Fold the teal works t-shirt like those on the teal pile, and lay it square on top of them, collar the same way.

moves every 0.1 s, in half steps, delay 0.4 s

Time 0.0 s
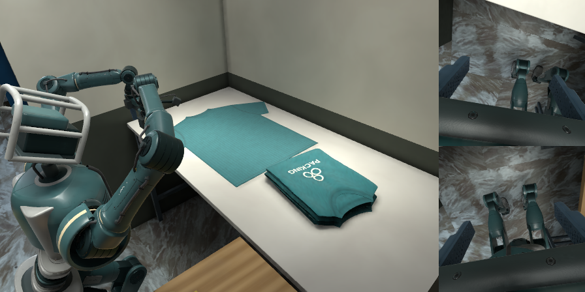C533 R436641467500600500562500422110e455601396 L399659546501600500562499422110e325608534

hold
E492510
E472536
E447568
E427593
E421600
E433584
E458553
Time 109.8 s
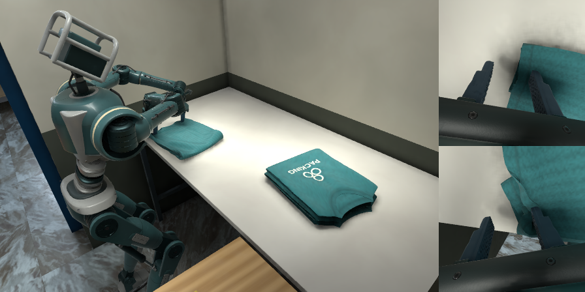C533 R388707617477594525563534430052e438637540 L422706647482594530563534430050e360632632

R496488502e498522496 L499492502
R501478498500500497500e494534495 L501478498497500498504
R508466496497502495500e497514498 L504464495495500496500
R509454495494502495503e502478504 L504452495495500496500
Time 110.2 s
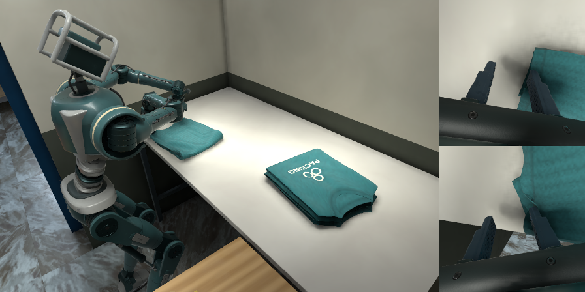C533 R386707619475593526562536431047e436644539 L420706649481593531563536431045e359631632

R505446494495500496500e508448509 L507446495495500496500
R503448492495498496500e509442507 L509448492495500496500
R502468494e505468504 L505466494
R500488497 L501488498
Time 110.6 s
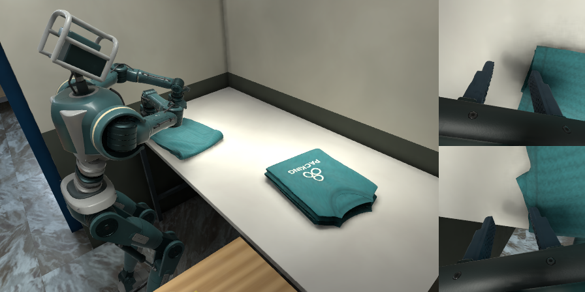C533 R387703619477594526562535430047e435649539 L420701649482594530563535430049e358629633

hold
hold
hold
hold
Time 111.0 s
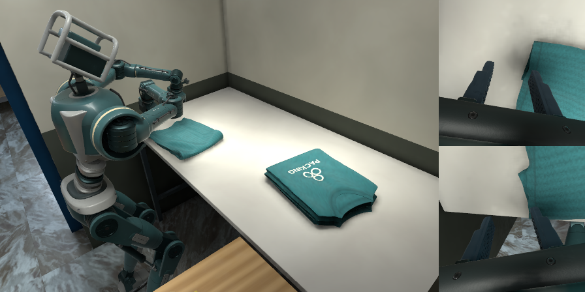C533 R388692618479595523564531430050e437639540 L421691648484595528564531429049e356625633

R520504478499500494500 L522504479499500494500
R540506456500502490500 L542506457497500490503
R549506445500502487500 L552506447499502489500e529500490
R548506446500502487500 L551506449499502489500e533498488
R547506448499502489500 L550506450499500489500
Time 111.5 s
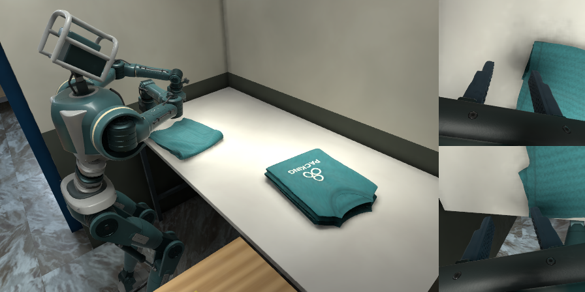C533 R388692618479595523564531430050e437639540 L421691648484595528564531429049e356625633

R547508448499502489500 L550506450499500489500
R547508448500500487500 L550506450499502489500
R545506446498500486500 L550508450499502489500
R548506446497502488500 L551506451499502489500
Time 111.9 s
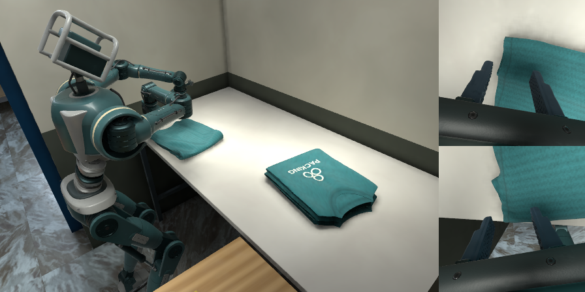C533 R396693609487596523565526429050e448638534 L430692639491596527565526429052e362625631

R547508448499502489503 L551506451499502489500
R547508448499502489500 L550506450499502489500e535502479
R545506446499502489500 L550506450499500489500e536504477
R547506448500500487500 L550506450497500488500e533506478
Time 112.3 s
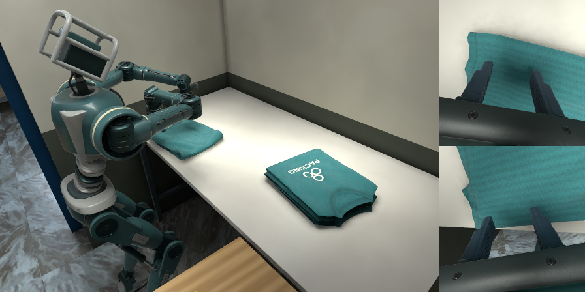C533 R407695596497597524567519428050e458635527 L442694627500597526567520428052e370627628

R547508448500500487500 L550508450497502488503e534506476
R545506449500502487500 L550506450500502487500
R547506448499502489500 L550506450499502489500
R547506448499502489500 L551506449499502489500
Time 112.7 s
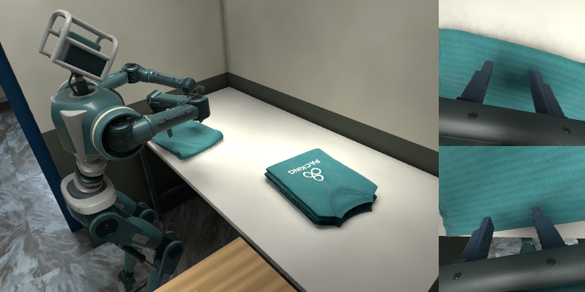C533 R416696586505597523567514427053e466633518 L452695618507597525567514427052e378629623

R547508448498502486500 L551506449499502489500
R545506449500502487500 L550506450500500487500
R543506452499502489500 L546506455499500489500
R526504470 L530504472
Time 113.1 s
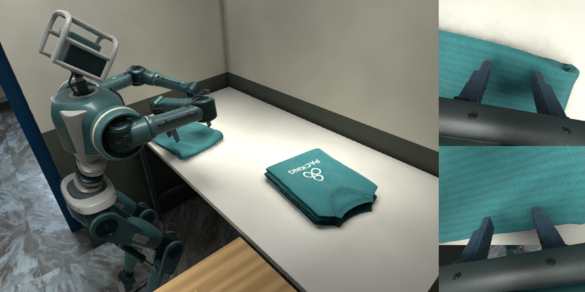C533 R428697573515596524568507427053e473631509 L464697605516596524567507426055e385630617

R509502489500500497500 L510500490500502497500
R500500500
hold
L500502500
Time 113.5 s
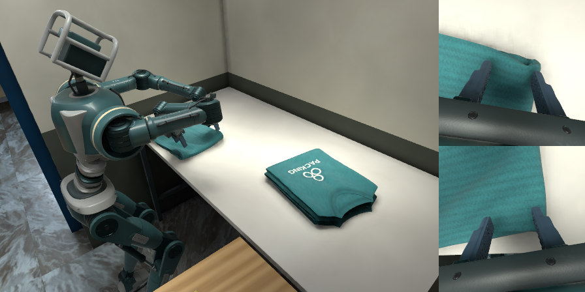C533 R437699562524594523567501426053e477629500 L474698595524594523568501426055e392633610

R500508500 L497508500
R499516502 L494516501
R499520502 L494520501e499502502
R499522502 L494522501
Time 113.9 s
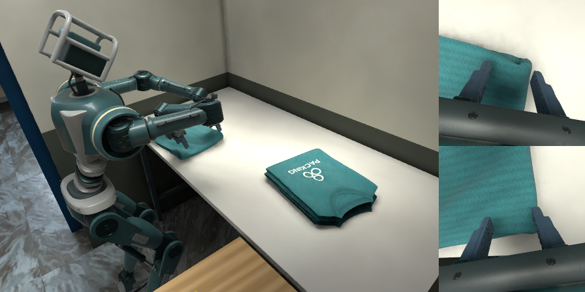C533 R439699561525594523567500426053e478629498 L476698594525594523567500426055e393634609

R499522502 L494520501
R498520503 L493520502
R498518503 L495520503
R499518502 L496518502
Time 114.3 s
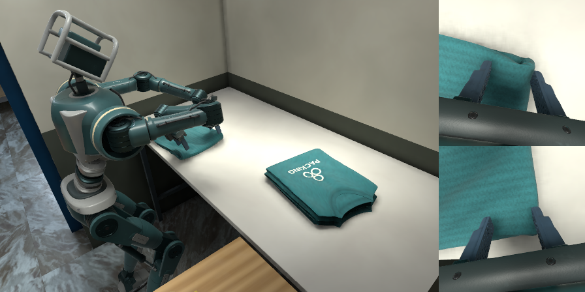C533 R439702561526594523567500426053e478631499 L475701594525594523567500426055e393635609

R500512500 L497512500
hold
hold
hold
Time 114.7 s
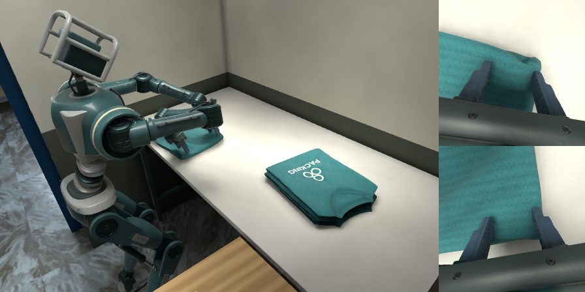C533 R438706561526594523567500426053e477634500 L474705594526594523567500426055e392637610

R502502501 L500502500
R502506501 L500506500
R500508500 L500508500
R500508500 L500510500
R500510500 L500510500
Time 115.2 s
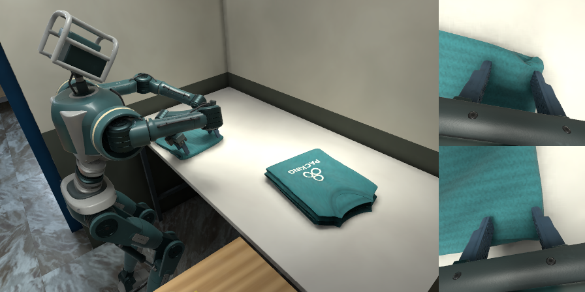C533 R438708561526594523567500426053e477634500 L473707594526594523567500426055e392637610

R500510500 L500510500
R500510500 L500510500
R500510500 L500510500
R500510500 L500512500
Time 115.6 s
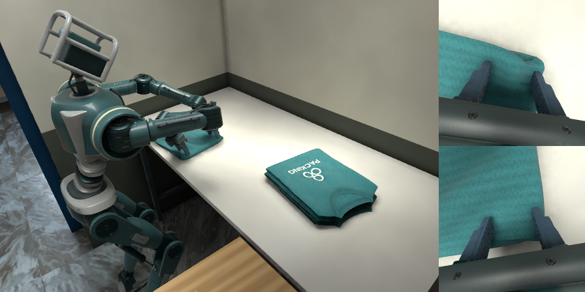C533 R438709562526594523567500426053e477635500 L473708594526594523567500426055e392638610

R500512500499500502503 L500512500
R500498500500500500503 L500498500
R500498500500500500503
hold
